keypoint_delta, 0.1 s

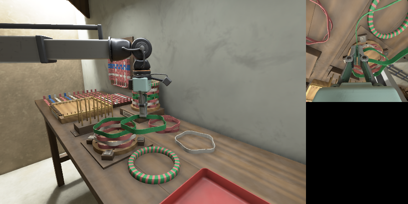R -35 206 559, 3 100 -6, -19 -5 -98, 1. Base. Camera 327, 0 28 96, 100 0 0

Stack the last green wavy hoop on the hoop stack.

R449497524499500502495502513 B500500500
